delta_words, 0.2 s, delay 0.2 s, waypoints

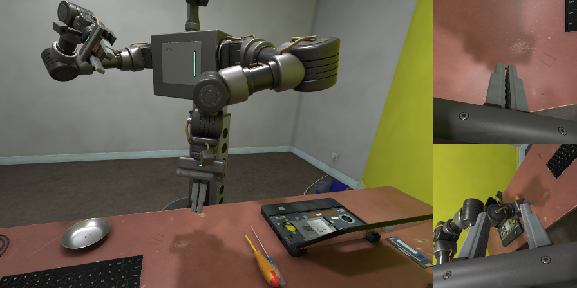R -300 -27 573, 54 47 -70, -63 77 3, 40. L -32 303 414, -7 96 -28, -99 -4 10, 3. Camera 389, 2 32 95, 100 -5 0

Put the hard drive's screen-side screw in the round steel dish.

R right 0 tipaway 0 L left 105 away 3 tipnear 4 cw 3 close 2
